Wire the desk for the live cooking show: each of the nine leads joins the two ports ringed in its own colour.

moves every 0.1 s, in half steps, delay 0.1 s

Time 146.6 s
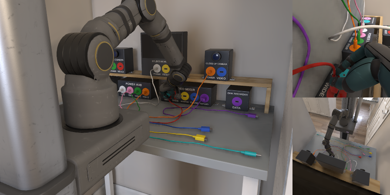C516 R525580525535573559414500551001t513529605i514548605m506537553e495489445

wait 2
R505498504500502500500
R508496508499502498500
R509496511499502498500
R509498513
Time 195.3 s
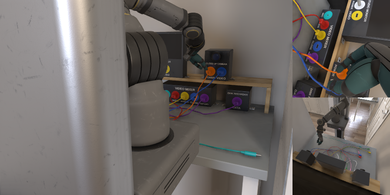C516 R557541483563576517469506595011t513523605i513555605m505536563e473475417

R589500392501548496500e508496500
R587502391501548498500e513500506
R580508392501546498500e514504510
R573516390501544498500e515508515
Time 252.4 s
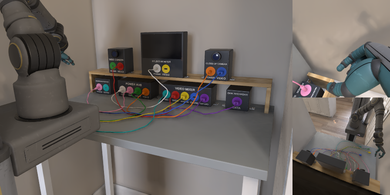C516 R406541547544574551424501565016t513520604i513559605m505537562e401465441

hold
hold
R504500499499502502500
R511506497498504508500
R523514492494510515500
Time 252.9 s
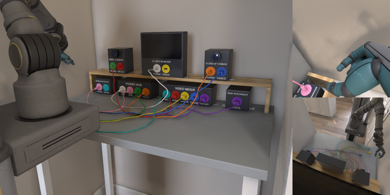C516 R407541547544575550424501565016t513520604i513559605m505537562e401464441

R540524484489518526500
R555534474485528539500e542490514
R566540465481536553500e556486516
R573542454480544565500e567482513
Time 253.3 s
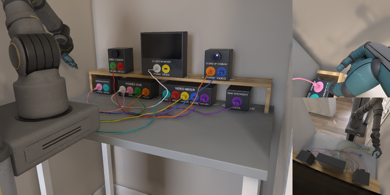C516 R414547543534586538435492575016t513520604i513559605m505537562e407463443

R573536448477550573500e574482509
R571528441478556579500e579480499
R568516436478560585500e582480490
R562504434481560588500e580478481
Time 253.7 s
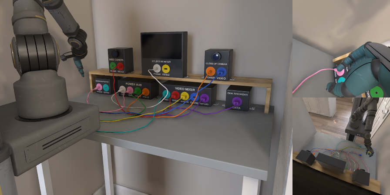C516 R424552533501598521468481593016t513520604i513559605m505537562e419460444

R556490435483560589500e577480472
R548480439486558587500e569480463
R544470442487556582500e558482458
R538466446491550576500e548484455
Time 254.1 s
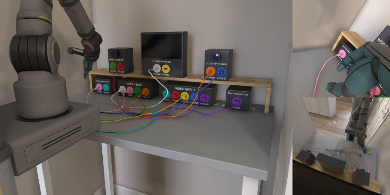C516 R431550523460589519510484598016t513520604i513559605m505537562e431456438

R534464452493546571500e535486456
R531466457493540560500e526488460
R525470463496532551500e519490464
R521476471497524541500e512492472
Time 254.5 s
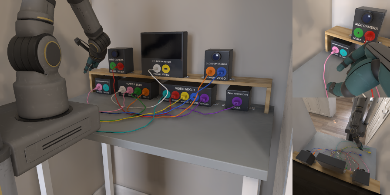C516 R435544516437573528536495593016t513520604i513559605m505537562e436454433

R514482479498518531500e508496479
R510488486497512518500
hold
R503498497499502504500
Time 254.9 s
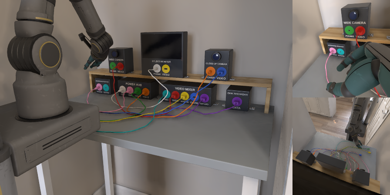C516 R437541513429562534546504589016t513520604i513559605m505537562e437453428

hold
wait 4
R501500502
hold
hold
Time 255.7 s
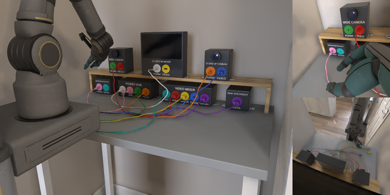C516 R437541513429562534546504589016t513520604i513559605m505537562e437453428

hold
R500546500
R500594500
R502630501500500500500
R502640501
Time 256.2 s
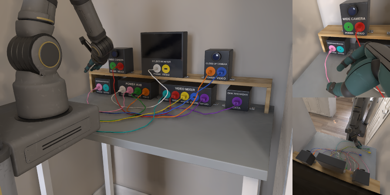C516 R437547513429561534545504589016t513520604i513559605m505537562e440455433

R502640501
R501634498
R501610498
R501580498
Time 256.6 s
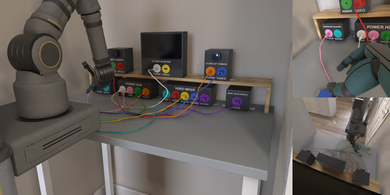C516 R437573513428561534545504589016t513520604i513559605m505537562e451472454

R502548499
R502526501
hold
hold
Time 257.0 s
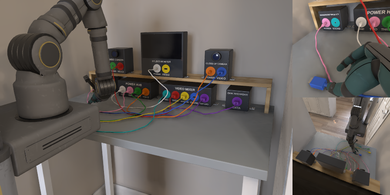C516 R437581513429561534545504589016t513520604i513559605m505537562e453477458

hold
hold
R483510508
R466520517500498500500
R454528524
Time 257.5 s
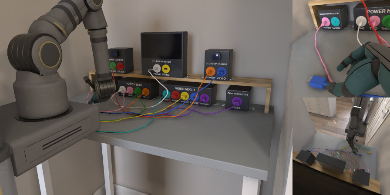C516 R436582514429562534545504589016t513520604i513559605m505537562e452479460

R453530526e479528531
R461528520
R471524515
R483518508
